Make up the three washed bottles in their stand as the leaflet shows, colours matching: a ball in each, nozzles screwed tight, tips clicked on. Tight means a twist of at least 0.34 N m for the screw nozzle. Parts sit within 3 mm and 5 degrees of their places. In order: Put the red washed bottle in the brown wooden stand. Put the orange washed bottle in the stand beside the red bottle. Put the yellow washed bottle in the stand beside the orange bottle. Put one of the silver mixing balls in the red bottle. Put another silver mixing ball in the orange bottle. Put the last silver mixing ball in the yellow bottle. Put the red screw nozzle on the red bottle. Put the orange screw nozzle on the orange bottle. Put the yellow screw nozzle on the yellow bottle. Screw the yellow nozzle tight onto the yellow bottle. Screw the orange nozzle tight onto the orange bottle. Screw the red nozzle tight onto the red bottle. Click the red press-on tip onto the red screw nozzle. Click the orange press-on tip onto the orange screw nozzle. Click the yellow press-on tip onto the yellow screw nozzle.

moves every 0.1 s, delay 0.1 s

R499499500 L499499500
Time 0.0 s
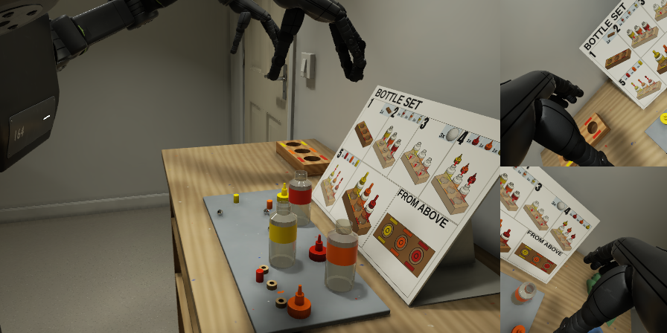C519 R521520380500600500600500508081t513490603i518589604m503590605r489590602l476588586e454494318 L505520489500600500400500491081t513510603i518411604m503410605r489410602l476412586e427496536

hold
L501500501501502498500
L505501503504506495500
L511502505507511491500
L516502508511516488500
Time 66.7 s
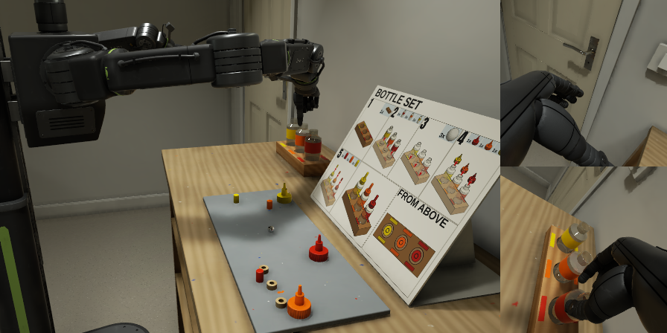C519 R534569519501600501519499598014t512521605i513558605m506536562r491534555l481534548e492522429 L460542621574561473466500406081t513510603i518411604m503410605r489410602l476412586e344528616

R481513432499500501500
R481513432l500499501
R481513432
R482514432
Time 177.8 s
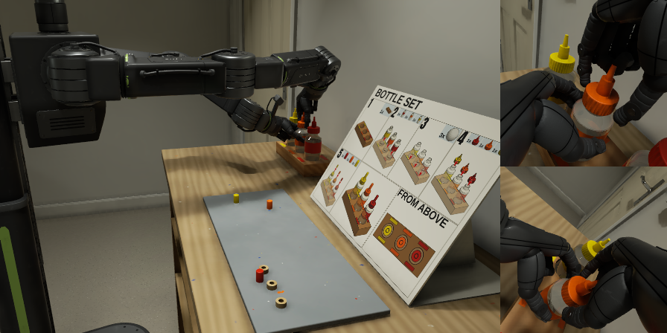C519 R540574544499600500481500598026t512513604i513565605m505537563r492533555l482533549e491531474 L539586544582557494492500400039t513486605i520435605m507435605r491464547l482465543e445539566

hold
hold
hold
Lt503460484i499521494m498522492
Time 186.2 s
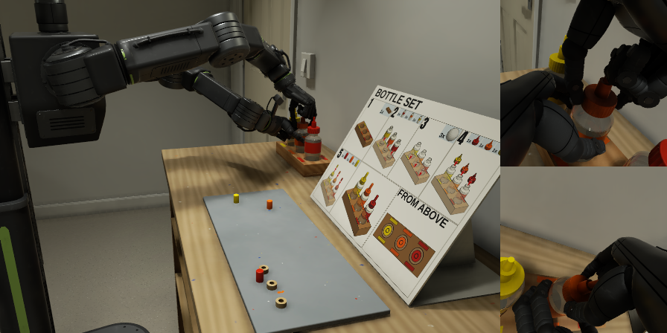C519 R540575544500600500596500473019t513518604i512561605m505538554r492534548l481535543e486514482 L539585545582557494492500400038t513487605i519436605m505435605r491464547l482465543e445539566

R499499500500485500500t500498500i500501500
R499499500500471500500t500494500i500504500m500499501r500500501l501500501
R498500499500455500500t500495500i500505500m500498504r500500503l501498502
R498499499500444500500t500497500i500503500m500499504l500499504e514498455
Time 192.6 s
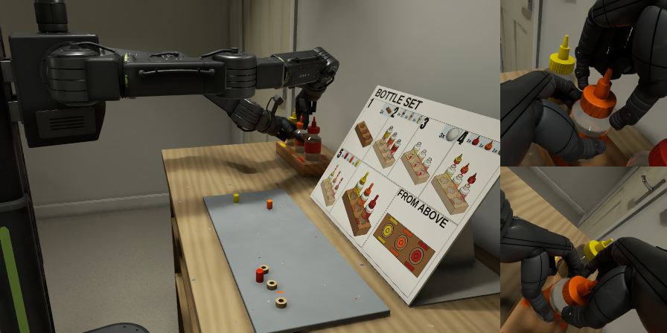C519 R539575544500600500481500598025t513513604i513565605m505537563r492534555l482532550e492531472 L539585545582557494492500400039t513487605i519436605m505435605r491464547l482465543e445539566

hold
Rt500505500i500495500
hold
Rt500505500i500495500m500499500
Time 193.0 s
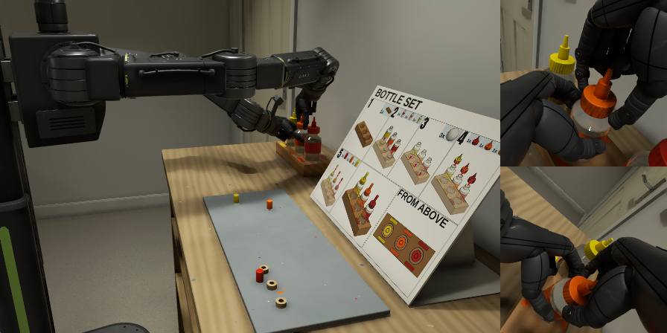C519 R539575544500600500481500598020t513517604i513561605m505537562r492534555l482532550e492531472 L539585545582557494492500400039t513487605i519436605m505435605r491464547l482465543e445539566

R498500500500501500500t500504500i500495500
R499500500500508500500t500501500i500495500
R499500500500522500500t500503499i500497499e507493475
R499500499500537499500t501512497i502489497m500500498r500501499l500501498
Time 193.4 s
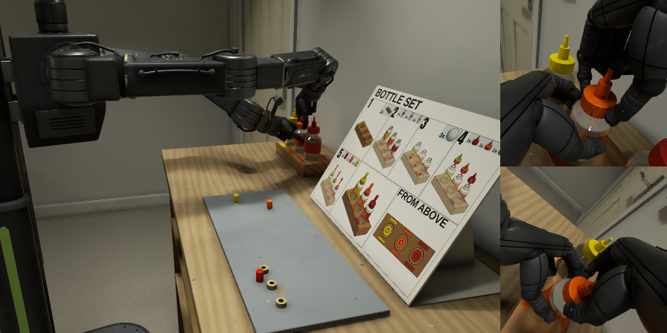C519 R540575544500600499495501600018t512517604i513559605m505536562r492534555l482532550e493531469 L539585545582557494492500400039t513487605i520436605m505435605r491464547l482465543e445539566

R498500499500551499500t502521494i502482494m500500497r500500497l500500498
R497499500501560500500t503522494i503480494l501500498e501465474
R497499501502565500500t503522494i503479493m500500497r500500498l501500498
R497499501502566499500r500500498l501500498
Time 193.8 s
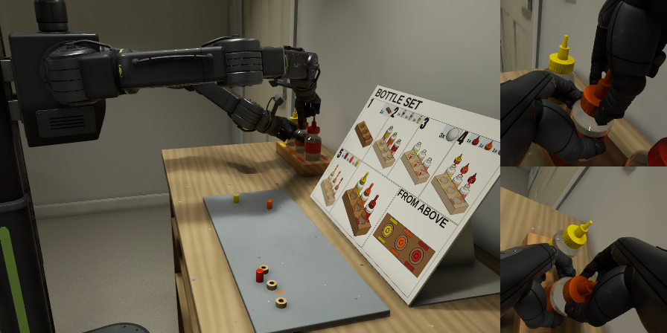C519 R539576544499600498558502581016t512520604i514558605m505537559r492534552l483533547e494520459 L539585544582557494492501400039t513487605i520436605m505435605r491464547l482465543e445539566

R498499500501567499500m500500497r500500498l500500498
R499500500501567498500r500500498l500500498e488478540
R500499500500568498500
R500499500500564498500t505520494m500500497r500500498l500500498
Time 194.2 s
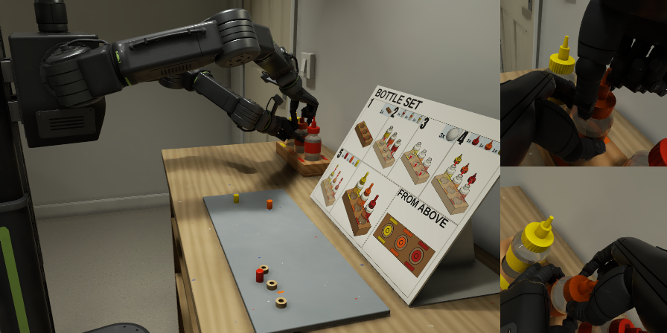C519 R539576544498600500596502528015t512520604i515559605m505537557r492534550l483533545e491512469 L539585544582557494492500400039t513487605i520436605m505435605r491464547l482465543e445539566

R499499500499557498500
R498499500499543498500
R497499500499525499500m500500498r499501499l500501499
hold
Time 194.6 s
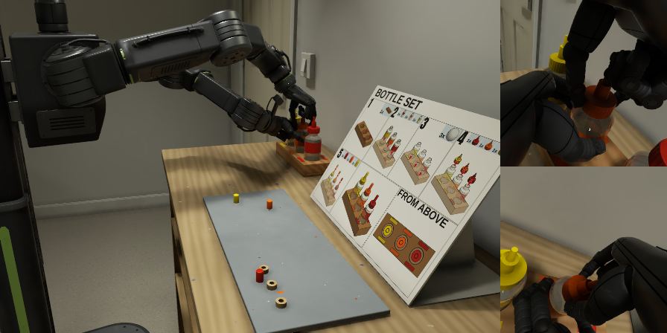C519 R540576544500600500597500475016t513520604i515559605m505537555r492534549l482533544e487514481 L539585545582557494492500400039t513487605i520436605m505435605r491464547l482465543e445539566

hold
hold
Rm500501499r500501499l500501499
Rt502516496i500484496l500501500
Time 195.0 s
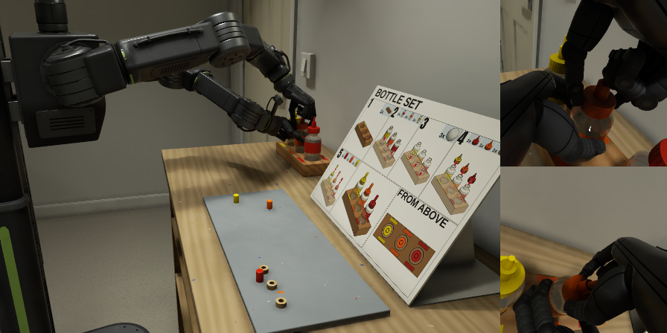C519 R539576544500600500596500472016t514520604i515559605m505537553r491535548l482534543e486514482 L539585545582557494492500400039t513487605i520436605m505435605r491464547l482465543e445539566

Rt501505499i500494499m500499500l500500501
R499499500500499500500t500499500i501500500m500499501r500499501l500499500
R499499500500498500500i501501500l500499500
R499499500500495500500t500498500i501501500
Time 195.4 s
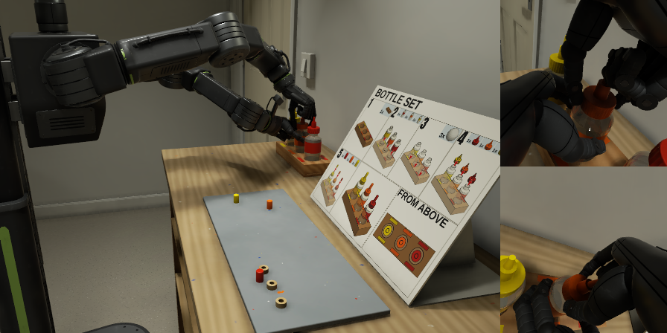C519 R539576544500600500596500473018t514519604i515562606m505537554r492534548l482534543e486514482 L539585545582557494492500400039t513487605i520436605m505435605r491464547l482465543e445539566

R499500500500484500500t499497500i500501500
R498500500500471500500t499496500i500503500
R498499500500456500500t500496500e512494463
R498499499500444500500t500498500
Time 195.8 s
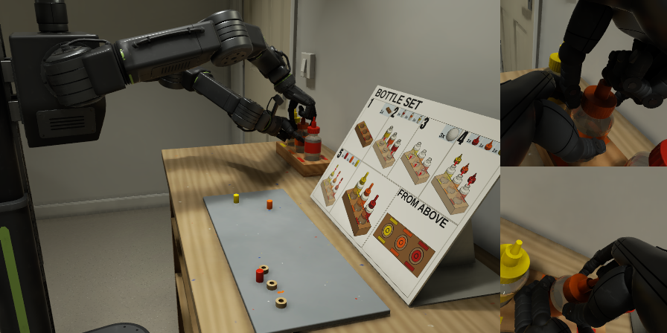C519 R539576544500600499600500500023t513515604i515565606m505537554r492534548l482534543e489513475 L539585545582557494492500400039t513486605i520436605m505435605r491464547l482465543e445539566

R498498499500437500500i500499500
R498499499501434500500e512513457
R498498500501434500500m500500499
R499498500501434500500i500498500
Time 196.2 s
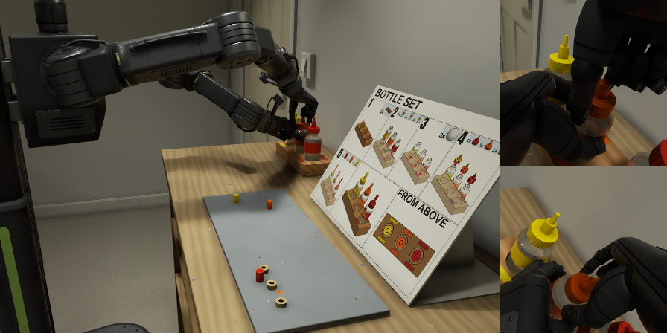C519 R539576544499600498574502567024t514514604i515565606m505537554r492534548l482534543e493515461 L539585545582557494493500400039t513486605i519436605m505435605r491464547l482465543e445539566

R499498500502434500500
R499499500502435500500
R499499500502440500500i500498499
R498500500502449500500m500501500
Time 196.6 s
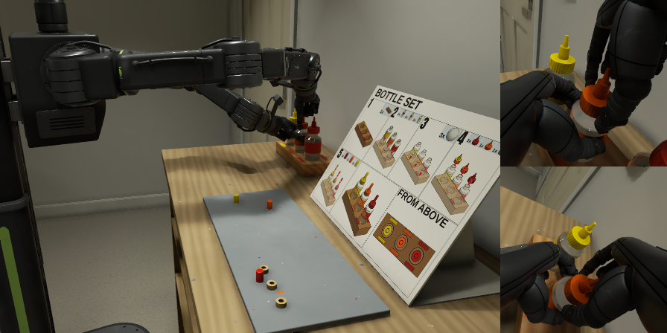C519 R539575544500600498503502600023t514514604i515563605m505537553r492534548l482534543e494528462 L539585545582557494493500400039t513486605i519436605m505435605r491464547l482465543e445539566

R496500501502466500500
R496501500501482500500i501499500m500501501
R497500500i501500500
hold
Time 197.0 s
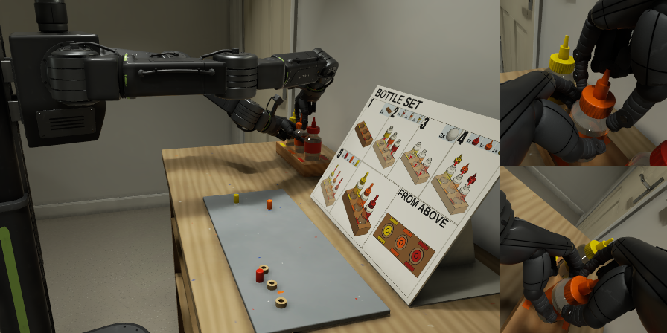C519 R539575544499600501481499598023t514514604i515563605m505538553r492534548l482534543e492531471 L539585545582557494493500400039t513486605i519436605m505435605r491464547l482465543e445539566

Ri500501500
Rm500500501
hold
Rt499505500i497497500m500499509r500500507l501499507
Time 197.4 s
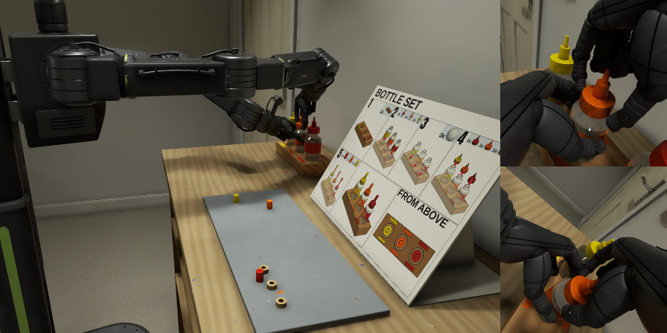C519 R539575544499600501481499598024t514514604i515563605m505537553r492534548l482534543e492531471 L539585545582557494493500400039t513486605i519436605m505435605r491464547l482465543e445539566

hold
hold
R498501500499501499500t500504500i500502500
R498501500
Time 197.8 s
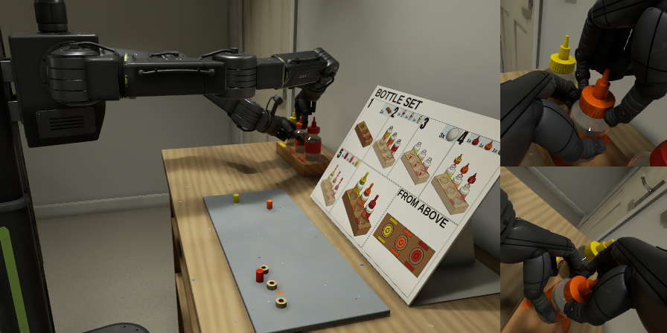C519 R539575544499600501481499598017t513519604i513562605m505535560r492534555l482532550e492531471 L539585545582557494493500400039t513486605i519436605m505435605r491464547l482465543e445539566

Rt500504500i500501500
R498501500499506499500t500507498i500491499m500501502l500500499
R498501501499515499500t502523492i503475493m500501500r500500498l500500498
R498501501499526499500t504536483i505463484m500500498e506490474 Le501503497
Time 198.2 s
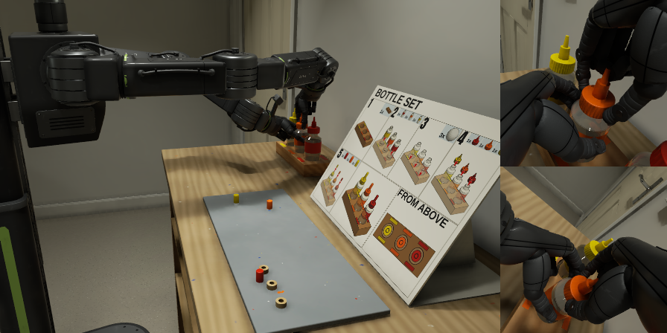C519 R539575544499600500488499599014t513522604i513561605m505536560r492534555l482533549e493531468 L539585545582557494493500400039t513486605i519436605m505435605r491464547l482465543e445539566

R498501501499536499500t505539480i506462481m500500497r500500498l501500498
R498501501499542499500t505540479i505462480r500500498l501501498
R497500502500545500500m501500497r500500498
R498500502500546499500t506540478r500500498l500500498
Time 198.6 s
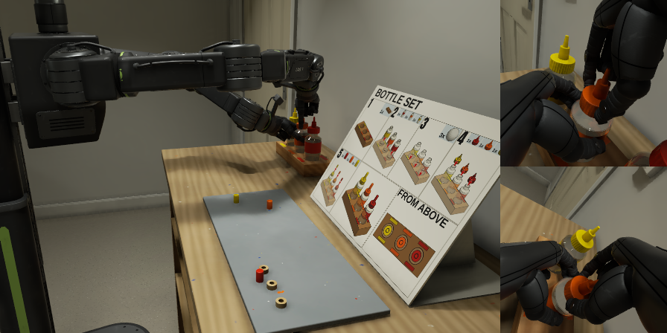C519 R539576545499600499538501593013t513522604i514559605m505536556r492534552l483533547e494524459 L539585545582557494493500400039t513486605i519436605m505435605r491464547l482465543e445539566

R498500502501546499500m500500497r500500498l500500498e496468505
R499500501500543499500
R500500501500538499500r500500498l500500498
R500500501500529499500
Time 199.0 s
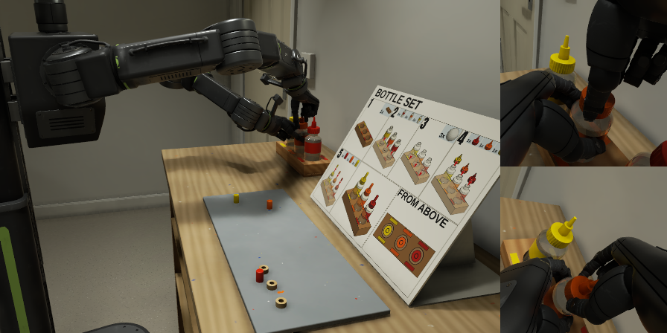C519 R538576545499600500573501569013t511522604i514560605m505536555r492534550l482533545e493515461 L539585545582557494492500400039t513486605i519436605m505435605r491464547l482465543e445539566

R500500500499518499500
Rt509540478m501501498r500501498l500501499
hold
R500500499499501499500
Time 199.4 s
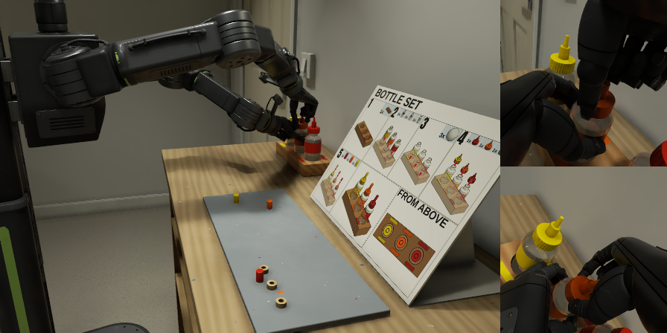C519 R539576545499600500582500557013t510523604i515560605m506537555r492535548l482534543e492513463 L539585545582557494492500400039t513486605i519436605m505435605r491464547l482465543e445539566

hold
hold
R499500499499507499500
R499500499499513499500t510540478i504462480m500500498r500501499l500501499
R499500499499518499500e495492515
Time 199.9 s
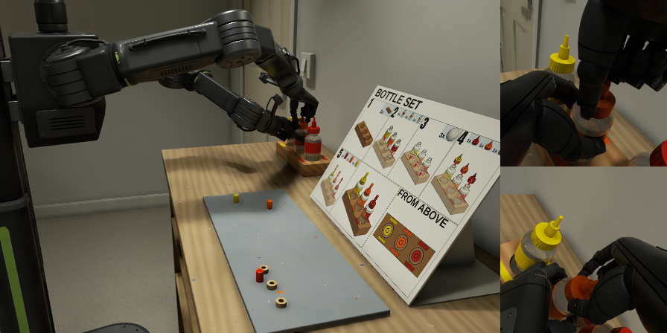C519 R539576545500600501584500554013t510523604i515560605m506538555r492535547l482534543e492513463 L539585545582557494492500400039t513486605i519436605m505435605r491464547l482465543e445539566

R499500500499519500500
R499500500499514500500t511540478
hold
hold
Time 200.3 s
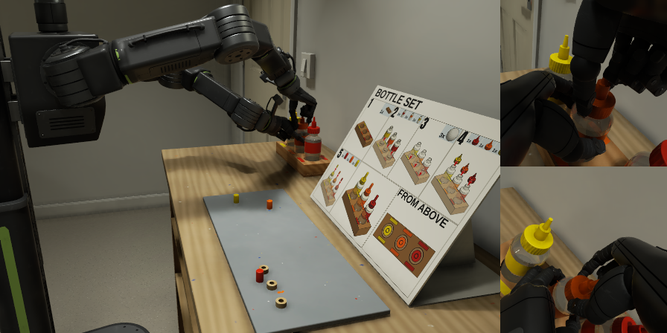C519 R539576545499600501592500539014t511523604i515560605m505538554r492536547l482535542e491511467 L539585545582557493492500400039t513486605i520436605m505435605r491464547l482465543e445539566

hold
hold
R499500499499510499500
R499500498499517500500
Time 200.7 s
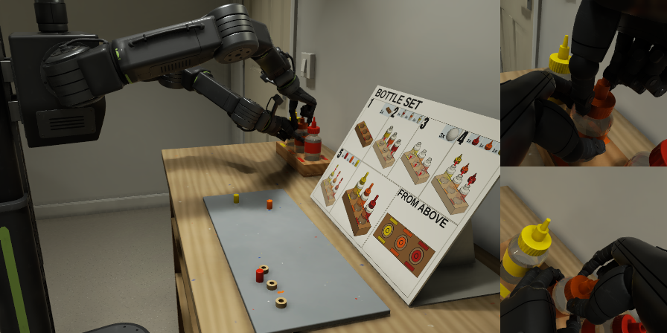C519 R539576545500600501593500537014t512523604i515560605m505538554r492536547l482535542e491511467 L539585545582557493492500400039t513486605i520436605m505435605r491464547l482465543e445539566

R499500498499516500500t512540477i505462480
hold
R498500500
hold
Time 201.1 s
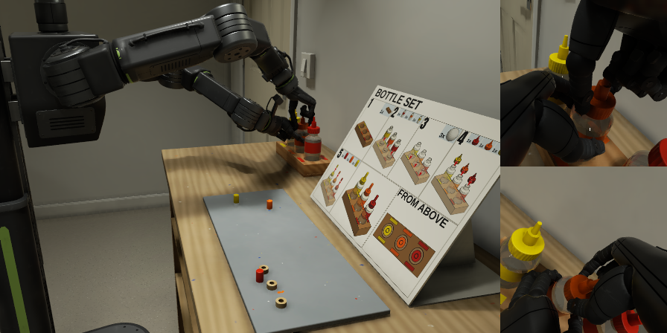C519 R539576544500600501597500523014t511523604i514560605m505538554r492536547l482535542e490510470 L539585544582557493492500400039t512486604i520436605m506435605r491464547l482465543e445539566

Lt504460484i498521495m499522492
hold
R498500500499504500500
R498500499499508500500
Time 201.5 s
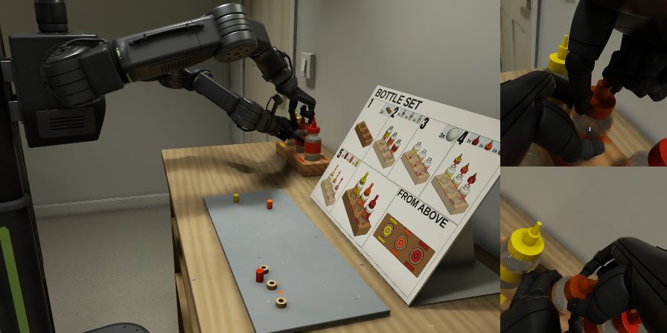C519 R539576544500600501597500523014t511523604i514561605m505538554r492536547l482535542e490510470 L539585544582557493492500400039t512487604i520436605m506435605r491464547l482465543e445539566

R498500499499510500500
hold
hold
hold
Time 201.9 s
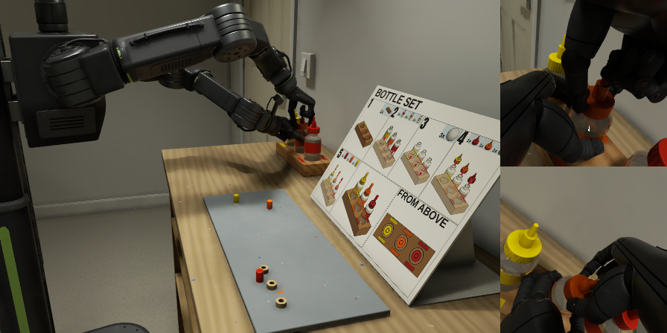C519 R539576544500600500599500515014t512523604i514560605m505538554r492536547l482535542e489510472 L539585544582557493492500400038t511486604i520436605m506434605r491464547l482465543e445539566

hold
Lt506460484m499523491
R499500499499502500500
R498500499499506500500t513540477i507462481
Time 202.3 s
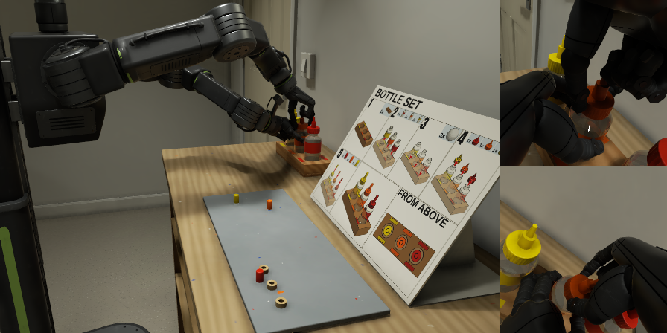C519 R539576544500600500599500515014t512523604i514560605m505538554r492536547l482535542e489510472 L539585544582557493492500400038t511486604i520436605m506435605r491464547l482465543e445539566

R498500498499510500500e500508508
R498500498499510500500
hold
Lt508460484
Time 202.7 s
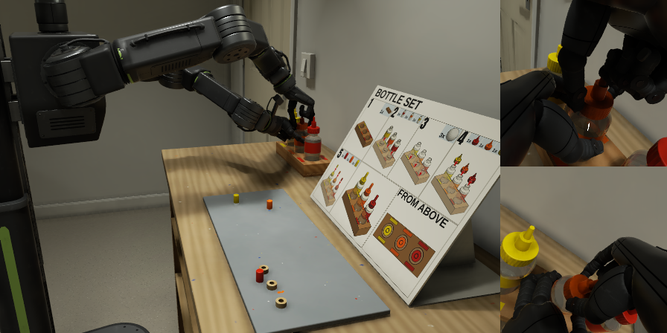C519 R539576544500600500600500507014t513523604i513560605m505538554r492536547l482535542e489512473 L540585544582557493491500400037t511486604i521437605m506435605r491464547l482465543e445539566

hold
hold
R499500499500498501500t507522492i502479494 Lt504478495i498510498m499512497
R499500499500494500500t499500500i500499500m500500499 Lt499500500i499500500m500501500e500507498
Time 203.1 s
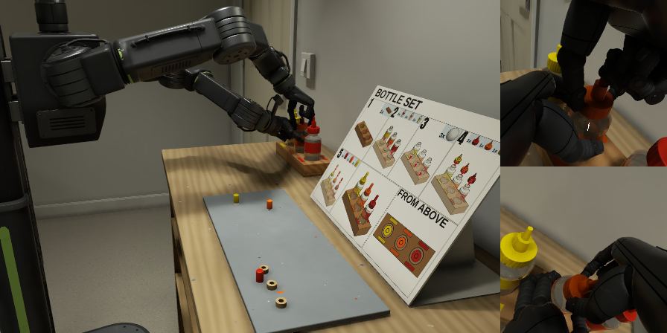C519 R539576544501600500600499507014t513523604i513560605m505538554r492536547l482535542e489512473 L540585544582557493491500400037t511486604i521437605m506435605r491464547l482465543e445539566

R498500499500491500500t500499500i500501500m500500499 L498501501500498500500t500501500i500499500m500499500
R498500499499489500500t501499500i500502500m500500501 Lt500501500i500498500m500498500e499510498
R499499500499489500500t501499500i500501500m500500501 L499500500500498500500t500501500i500498500m500498500
R499499500500488500500t500498500i500502500 L497498501t499501500i500497500m500497500
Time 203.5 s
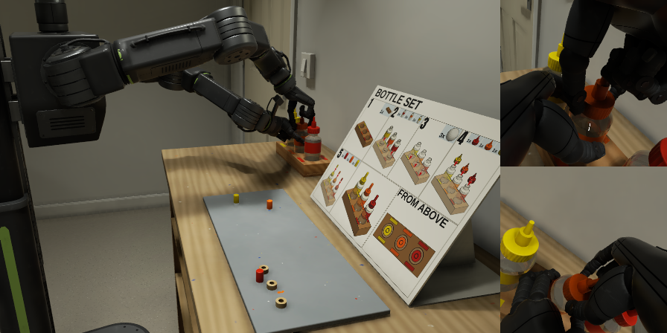C519 R539576544500600500599500517018t513520604i513563605m505538554r492536547l482535542e490511470 L539586544582557494492500400043t511489604i521435606m507433606r491464547l482465543e444541566

R499499500500488500500t500489499i500508500m500499503r500500502l500498502 L489493501t500508500i500493500m499493500r500500502l500501502
R498498500500486500500t500491500m500500505r500499503l500498504 L479485502t501508500i500492500m499492500r500501503l501502503e496485518
R498488500500479500500t500494500i500504500m500500505r500498506 L471474502500501500500t502505500i499495500r500501506l501502505e496465522
R498477499500469500500i500499500m500500505l501500505 L469468500t501501500l500500503
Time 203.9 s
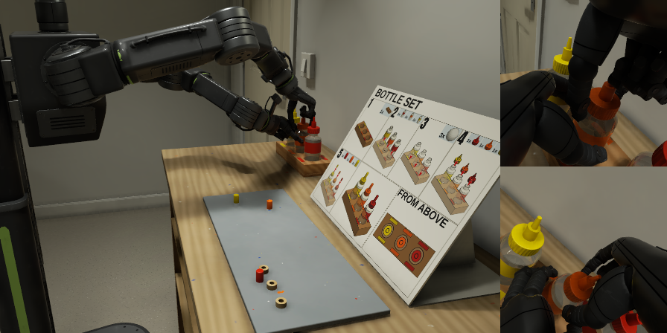C519 R539576544500600499595500531030t513512604i513570605m505537558r492535549l482533545e491512466 L536583545582557495493500400057t511496604i521427606m506425606r491465549l482467545e443537571

R500469496500457501500i500497500 L479469486500500500500t501499500l500500503
R502467490500448501500r500500502l500500503 L493476469500498501500m500500499r500500502e510455466
R505471482501442500500i499498500m500500501r500500502 L505486455500496501500m500502500e514470446
R508477475502439500500 L511496451500495501500l501500501e513485438
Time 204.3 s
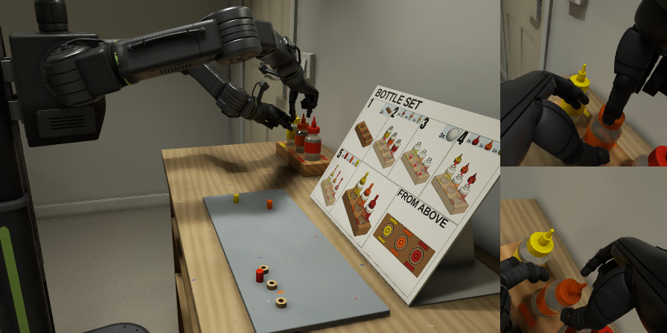C519 R539565542499600498563502578029t513511604i513568605m505537562r492534554l482533549e493513456 L531574537582557495494500400057t513496604i520427606m506424605r491465554l482467549e445522565

R510486469502438500500r500500501 L509507461m500502500r500500501e510503450
R511493466502439500500 L505513476e506513469
R509498468502444501500 L500512490r500501501
R506500473501453501500 L499507497
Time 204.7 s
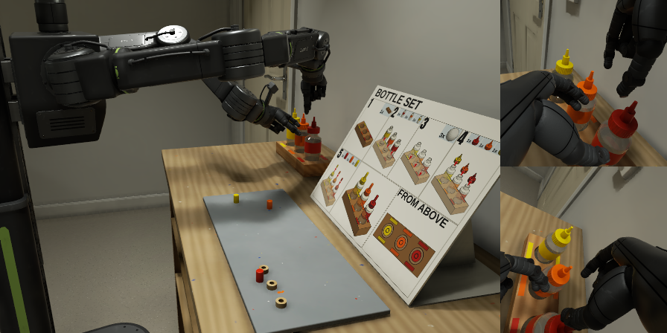C519 R543562532501600498507501600029t513511604i512567605m505537562r492534555l482533550e495522454 L534576527582558498497500400056t513496604i520427606m506426605r491466555l482467550e448524552

R502501482501469501500
L498500500
hold
R498500498499498500500
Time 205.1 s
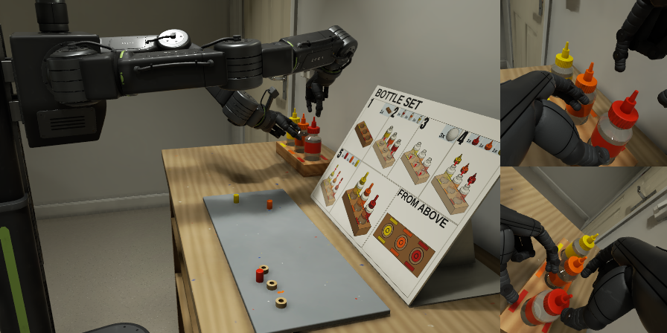C519 R545562527500600500474500596029t513511604i512567605m505537562r492534555l482533550e494524460 L534578527582558498497500400056t513496604i520427606m506426605r491466555l482467550e448524552

hold
hold
hold
hold
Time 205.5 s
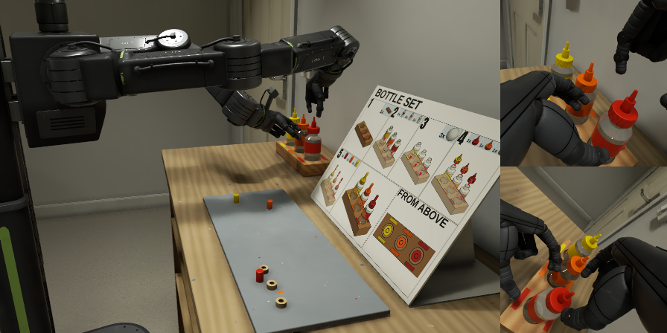C519 R545562526500600499472500596029t513511604i512567605m505537562r492534555l482533550e494524461 L533578527582558498497500400056t513496604i520427606m506426605r491466555l482467550e448524552

R497499500
hold
L498499501
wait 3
R498507500501500500500 L506505500500500499500e501512495
R499515500 L514510500500499499500e502524490
